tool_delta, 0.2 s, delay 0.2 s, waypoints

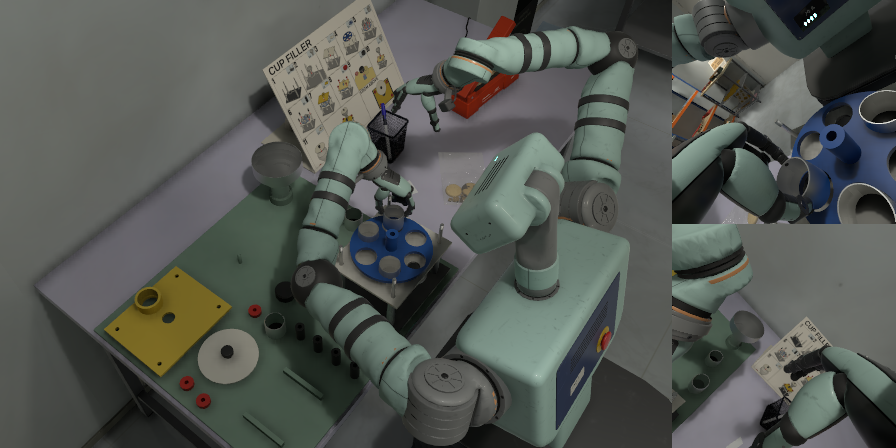R 152 898 1005, 0 100 0, -78 0 62, 81, tips 13 -10 103, 18 89 104, 3 90 105. L 110 1049 884, 0 100 0, -99 0 14, 25, tips 13 -13 105, 13 -64 105, 5 -37 53. Base. Camera 1993, -1 78 63, 100 1 0

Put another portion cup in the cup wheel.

R500499500500500500500 L500500509501500500485t501488499i501511498m500501501 B500500500
